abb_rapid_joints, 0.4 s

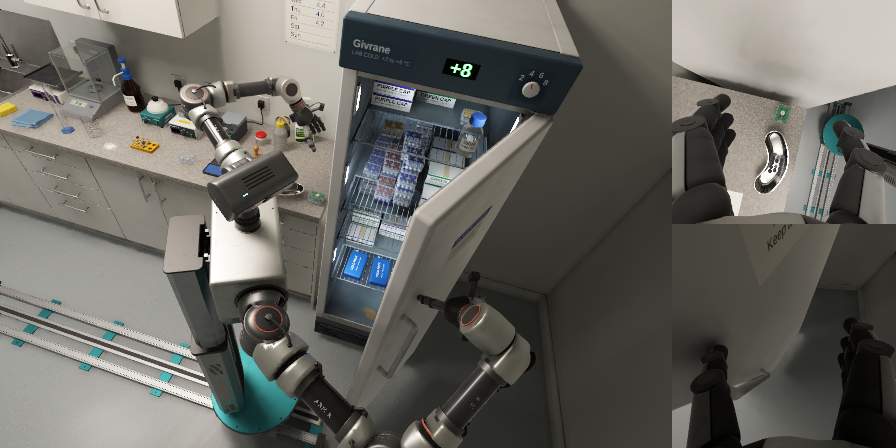R joints 78 59 -44 94 -70 90 -123, 542 -268 446, 24 63 -74, 95 -33 3, 126, tips 0 -77 144, 23 74 147, 0 74 147, -23 74 147. L joints 63 127 -63 108 -56 65 -127, 337 593 355, 47 -15 -87, -31 -95 0, 118, tips 0 68 145, 23 -67 147, 0 -67 146, -23 -67 146. Torso joints 820. Base. Camera 81 -665 1242, 20 65 -74, 98 -20 9
T_ROB_R: MoveAbsJ [78.1,58.8,-44.2,93.7,-70.4,90.2,-122.8], vmax, fine, tool0;
T_ROB_R: g_MoveTo 126.1;
T_ROB_R: Set_thumb [0.0,-77.3,144.4];
T_ROB_R: Set_index [23.0,73.9,146.6];
T_ROB_R: Set_middle [0.0,74.3,146.9];
T_ROB_R: Set_ring [-23.0,74.2,146.7];
T_ROB_L: MoveAbsJ [62.8,126.6,-62.6,108.2,-56.2,64.9,-126.7], vmax, fine, tool0;
T_ROB_L: g_MoveTo 117.7;
T_ROB_L: Set_thumb [0.0,68.3,144.8];
T_ROB_L: Set_index [23.0,-67.4,146.8];
T_ROB_L: Set_middle [0.0,-67.0,146.4];
T_ROB_L: Set_ring [-23.0,-67.3,146.5];
Set_torso [820.2];
Set_base [0.0,0.0,0.0];

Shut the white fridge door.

T_ROB_R: MoveAbsJ [78.6,52.9,-44.9,101.7,-67.6,85.9,-122.4], vmax, fine, tool0;
T_ROB_R: Set_thumb [0.0,-77.8,143.4];
T_ROB_R: Set_index [23.0,73.8,146.7];
T_ROB_R: Set_middle [0.0,74.2,146.9];
T_ROB_R: Set_ring [-23.0,74.1,146.8];
T_ROB_L: MoveAbsJ [62.8,126.5,-62.6,108.0,-56.1,65.0,-126.8], vmax, fine, tool0;
T_ROB_L: g_MoveTo 117.8;
T_ROB_L: Set_thumb [0.0,68.5,144.7];
T_ROB_L: Set_index [23.0,-67.3,146.9];
T_ROB_L: Set_middle [0.0,-66.7,146.3];
T_ROB_L: Set_ring [-23.0,-67.4,146.1];
Set_torso [819.1];
Set_base [0.1,-0.1,0.0];
